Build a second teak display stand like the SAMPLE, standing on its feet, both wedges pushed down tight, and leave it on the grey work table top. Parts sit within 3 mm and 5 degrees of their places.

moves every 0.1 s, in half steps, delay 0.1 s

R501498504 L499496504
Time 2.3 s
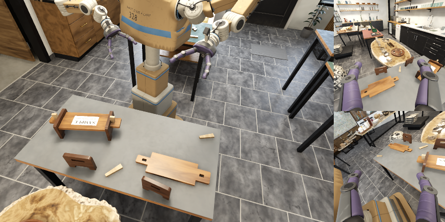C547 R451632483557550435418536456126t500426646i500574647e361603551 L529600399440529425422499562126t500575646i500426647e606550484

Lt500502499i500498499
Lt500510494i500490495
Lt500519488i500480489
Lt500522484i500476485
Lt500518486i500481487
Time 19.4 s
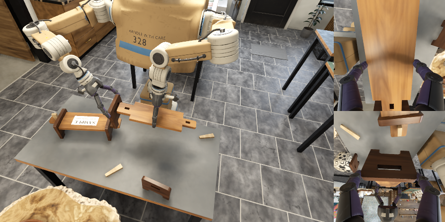C547 R450654401559580491515501599120t500430647i500566647e373598447 L499662394495600501486500401104t500563646i500442647e551570386

R512498502
R510498501
R508496501
R506492501
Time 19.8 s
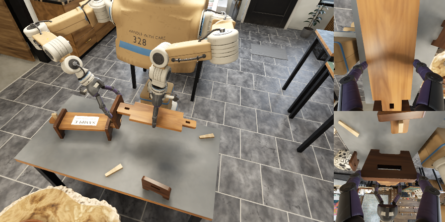C547 R452654400561579490515501599120t500430647i500566647e373599447 L499662394495600501486500401104t500563646i500442647e551570386

hold
R505492503498500502500
R507490503499500508500
R508492501502500516500
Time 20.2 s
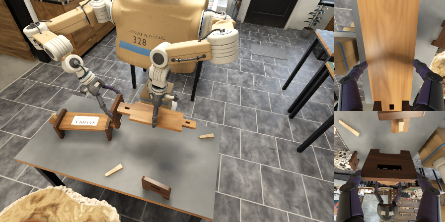C547 R452653401560580490515502599120t500430647i500566647e373598447 L499662394495600501486500401104t500563646i500442647e551570386

R510494501503500520500
R512494500503500522500e531466461
R512492500503500520500e532452459
R512492500503500520500e535452461
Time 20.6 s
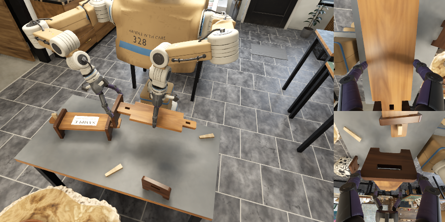C547 R454653400548588492514502599120t500430647i500566647e378593440 L500662394495600501486500401104t500563646i500442647e551570386

R514494502503500518500t500516504i500465502e535460465
R516496502502500516500e536470468
R516496500502500512500e530474473
R516498500e522482485
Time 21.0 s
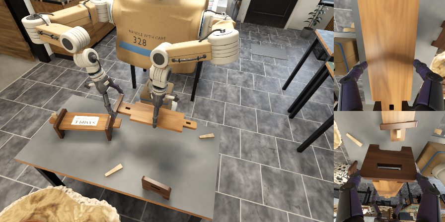C547 R455652400536593494514501599120t500429647i500565647e385585433 L500662394495600501486500401104t500563646i500442647e552570386

R510498501499500504500e513484490
Re507488495
hold
hold
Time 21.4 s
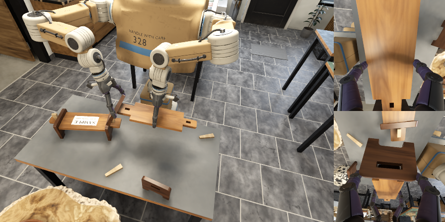C547 R457652400534594494513502599120t500429647i500565647e388581431 L500662394495600501486500401104t500563646i500442647e551570386

hold
hold
R498498502
R494496503
R489496506500502498500
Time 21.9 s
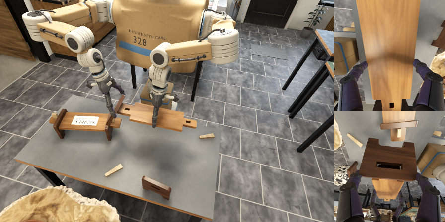C547 R457653400534594494513502599120t500429647i500565647e388581431 L500662394495600501486500401104t500563646i500442647e551570386

R483494507
R481496505499500494500
R484496504498498488500
R488498504497498482500
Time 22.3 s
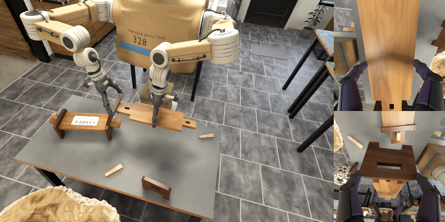C547 R453652400536593493514502599120t500429647i500565647e384581434 L500662394495600501486500401104t500563646i500442647e551570386

R492502503497498476500
R494502503496498474500
R494502503494498475500
R494502503494498473500
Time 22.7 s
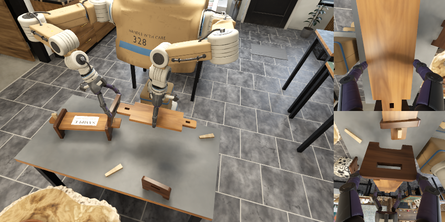C547 R451653401550586492513502599120t500429647i500565647e376587442 L499662394495600501486500401104t500563646i500442647e551570386

R495502505496500474500
R495502505496500474500
R494502503494498475500
R494502503494498475500
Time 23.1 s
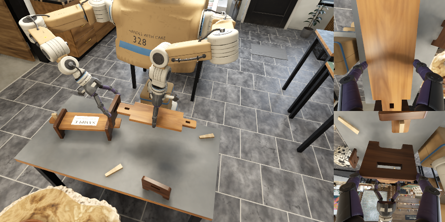C547 R450654401566574489512503599120t500429647i500565647e369594451 L499662394495600501486500401104t500563646i500442647e551570386

R496502503496498474500
R496502503496500474500
R496502503494500475500
R500500502495500481500
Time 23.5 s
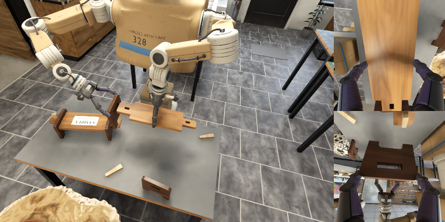C547 R449654401579560488512504599120t500429647i500565647e366599458 L499662394495600501486500401104t500563646i500442647e551570386

R504498501496500488500
R508498501499500494500
R510498501
R508496501
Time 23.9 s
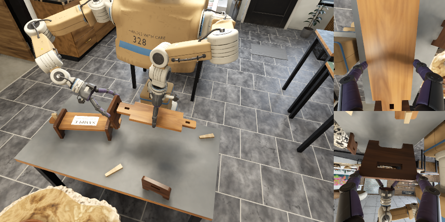C547 R449655401585551487512505599120t500429647i500565647e366602460 L499662394495600501486500401104t500563646i500442647e551570386

hold
hold
R505494503501500506500
R508492503501498510500
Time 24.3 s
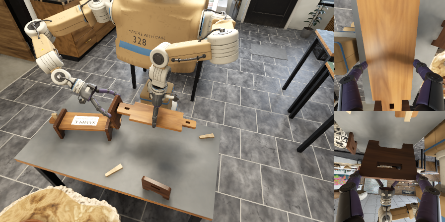C547 R450655401585551487512505599120t500429647i500565647e366602460 L499662394495600501486500401104t500563646i500442647e551570386

R512490500502498512500
R512492500501500510500
R512494500501500506500
R510496501
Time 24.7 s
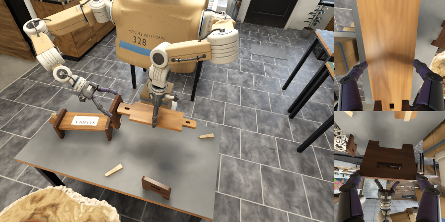C547 R451654400581557488511505599120t500429647i500565647e367600457 L500662394495600501486500401104t500563646i500442647e551570386

R506494501
R504492501
R504490501498500502500
R504490501501500504500
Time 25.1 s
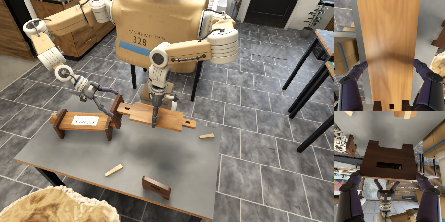C547 R452653400581558489511504599120t500429647i500565647e367600456 L499662394495600501486500401104t500563646i500442647e551570386

R506492501501500510500
R510494503502500516500
R512494502503500520500
R510494501503500522500
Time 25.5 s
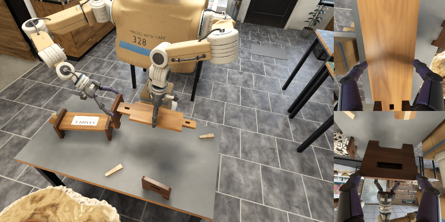C547 R453652400576563489511504599120t500429647i500565647e368598454 L499662394495600501486500401104t500563646i500442647e551570386

R510492501501500520500
R510492501501500520500e519472467
R512494502503500518500e521474467
R514496502502500516500t500515504i500465502
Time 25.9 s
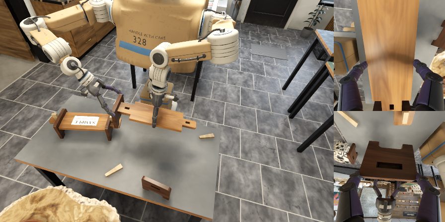C547 R455652400566574490510504599120t500429647i500565647e372593447 L499662394495600501486500401104t500563646i500442647e551570386

R514498500502500512500
R512498500501500508500
R508498501
hold
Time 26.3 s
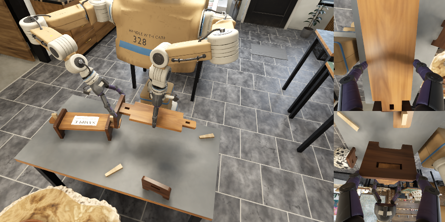C547 R457652400559580491510503599120t500428647i500565647e375590442 L500662394495600501486500401104t500563646i500442647e551570386

hold
R507502503500500502500 L502502502
R510510503 L504508501
R514520500501500506500 L506520501
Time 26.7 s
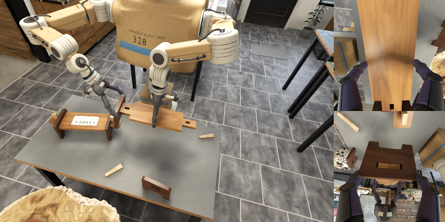C547 R457653400558581491510504599120t500428647i500565647e376590442 L499662394495600501486500401104t500563646i500442647e551570386

R518528499501500508500 L506528501498502502500
R520532499501500508500 L506532501
R520532501499500506500 L507532503501500504500
R520532501499500504500 L507534503
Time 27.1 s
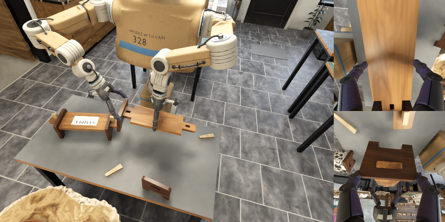C547 R461659399555583492510503599120t500428647i500565647e380593438 L500669394494600501485500401104t500563646i500442647e551575386

R518532499 L506534501
R518534499500500502500 L506534501500500502500
R516534500501500504500 L506532501
R518534501 L506532501499500504500
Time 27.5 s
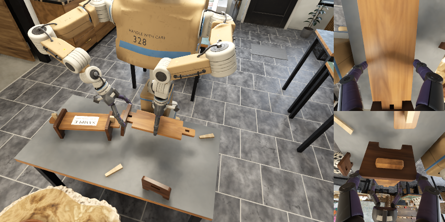C547 R464667399553585492510503600120t500428647i500565647e384597435 L501677394493600501486500401104t500563646i500442647e552581385

R518534501 L506534501
R518532499500502502500 L506532501
R518532499 L505532503500500502500
R518534499498500502500 L504534501501500504500
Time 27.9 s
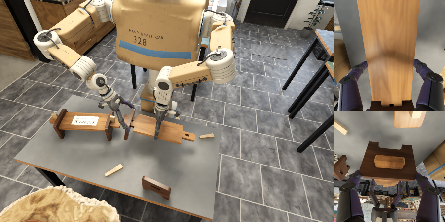C547 R468675398551586493510503600120t500428647i500565647e389602433 L502685393491600501486500401104t500563646i500442647e554587385

R518534499499500504500 L506534501
R518534501 L506532501
R518534501500500502500 L506532501500500502500
R516534500 L504532501e503524504
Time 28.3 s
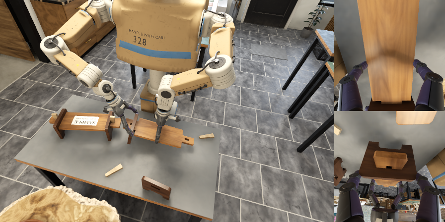C547 R472683397550587493509503600120t500428647i500565647e394607431 L503694393489599502486500401104t500563646i500442647e554593385

R514530500498500502500 L504530501498500502500e501522504
R510524503 L502524502498500502500e498514502
R506516501 L503514504
R502508502 L500504502
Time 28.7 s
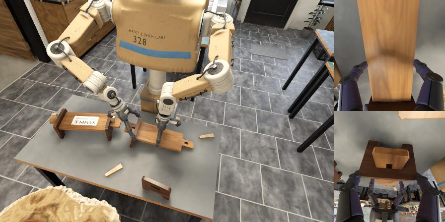C547 R475691397549587493509503600120t500428646i500564647e398611431 L504701393488599502486500401104t500563646i500442647e555598386

R503502504t500512504i500474503 L500502502500500502500t500485502i500524501
Rt500504502i500491502 Lt500495501i500508501
Rt500499500i500501500 Lt500501500i500499500
Rt500498500i500504500 Lt500503500i500497500
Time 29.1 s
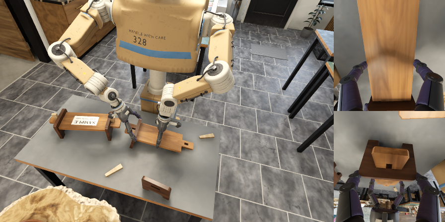C547 R475692397549587493510503599121t500426646i500564647e399612431 L504703393487599502486500401105t500563646i500442647e555599386

Rt500497499i500505500 Lt500504500i500495500
R500498502t500488493i500516495 Lt500509500i500487500
Rt500487492 Lt500507500i500489500
Rt500495496i500509496 Lt500503500
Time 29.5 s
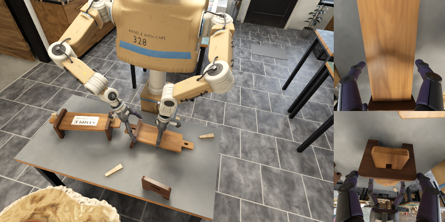C547 R475692397549587493509503600126t500417642i500576645e399612431 L504703393487599502486500401124t500572646i500431647e555599386

Rt500503501i500503498 Li500499500
R500498502
hold
Rt500501501
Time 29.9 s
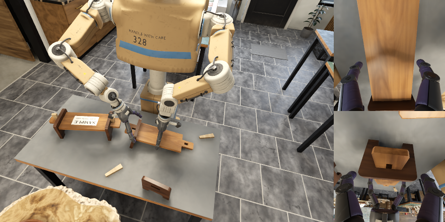C547 R475693397549587493509503600126t500417641i500582642e399612431 L504703393487599502486500401126t500573646i500428647e555599386

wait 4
R498496502 L498498502
hold
hold
R500498502
hold
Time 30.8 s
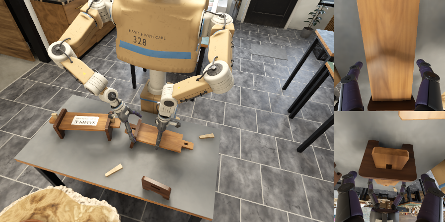C547 R475692397549587493509503600126t500417641i500582642e398612431 L503703393487599502486500401126t500573646i500428647e555599386

R500496502 L500494502t500506497i500494497
R500488502 L500488502t500512494i500488494
R500476502 L502482502500498500500
R501460504e497472490 L502468500500490502500
R500446502 L501454496501482504500
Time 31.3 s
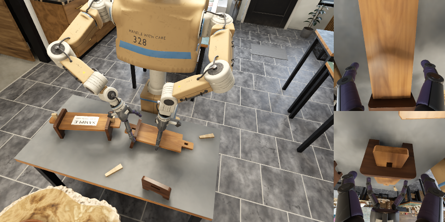C547 R475690397549587492509503599126t500417641i500582642e398611430 L504701393487599502486500401126t500583641i500418642e555598386

R500440502 L501446482499472506500
R502442502 L501446464499462508500
R502456502 L500454441499454510500
R500472502 L498462419498448512500
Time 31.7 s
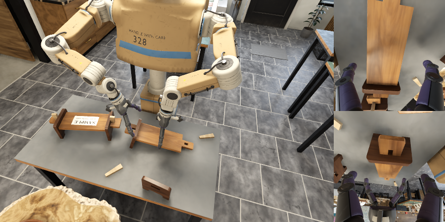C547 R475679397549587492510504599126t500417641i500582642e396603429 L504690389483598498507499400126t500585640i500416641e561592384

R500486502 L500472401496444513500
L498480393496444513500
L497482385494444513500e500500500
L497482385492444511500
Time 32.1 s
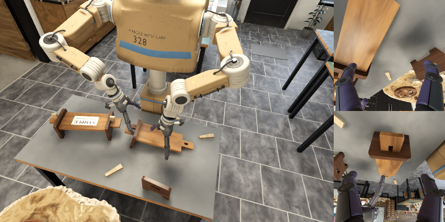C547 R475675397549587492510503599126t500417641i500582642e395601429 L503684367476596488546500411126t500585640i500416641e567591384

R501496504 L496482387489444510500
L496484393487446510500
L497488408489452508500
L496492418489458506500
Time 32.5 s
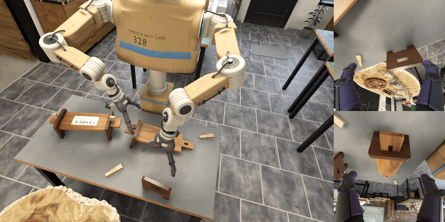C547 R475675397549587493509503600126t500417641i500582642e395601429 L502681342477593472578501438126t500585640i500416641e562592384

L496498442490470503500
L497500464494480501500
L499500482496490501500
L501502496
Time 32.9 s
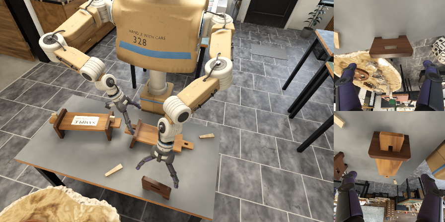C547 R475675397549587493509503600126t500417641i500582642e395601428 L502681327483591463591501459126t500585640i500416641e553595385

hold
L501498504
hold
hold
hold
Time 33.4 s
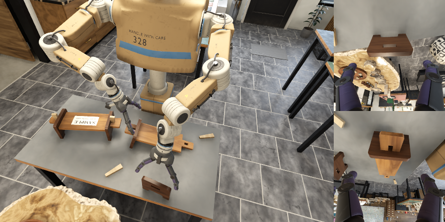C547 R475675397549587493509503600126t500417641i500582642e395601429 L501682326483591462592500460126t500585640i500416641e552596386

hold
hold
L503496506
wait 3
L501502504
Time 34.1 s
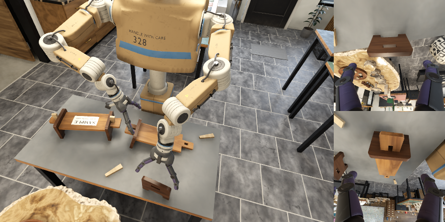C547 R475675397549587493509503600126t500417641i500582642e395601429 L502682326483591462592500460126t500585640i500416641e553596386

L501508504
L500516502498500498500
L502524502
L503530504
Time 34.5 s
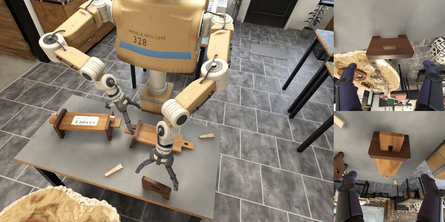C547 R475675397549587493509503600126t500417641i500582642e395601429 L501685326483591461592500460126t500585640i500416641e551597386

L501530504t500492505i500508505
L501524504t500486506i500514506
L503518504t500487505i500514505
L503508504t500492502i500512502
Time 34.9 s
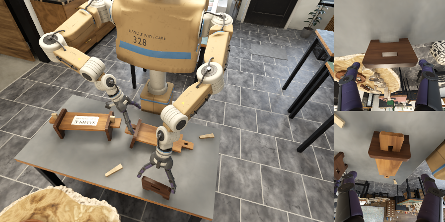C547 R475675397549587493509503600126t500417641i500582642e395601429 L501691326484591461592500460126t500575645i500425646e549602388

L503502504i500513500
Lt500509497i500506500
Lt500501500i500509503
Lt500490504i500517505
